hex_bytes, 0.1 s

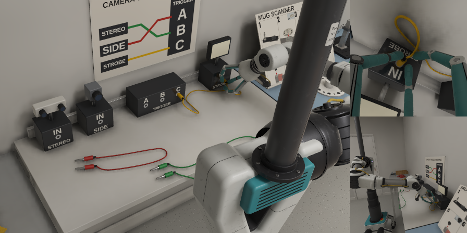R 263 947 1349, -37 76 53, -83 0 -56, 19, tips 0 -17 199, 13 8 199, -13 8 199. Camera 995, 4 64 77, 100 -7 0

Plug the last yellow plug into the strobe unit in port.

8078037D6800800800DB78008008008008008008117F3809
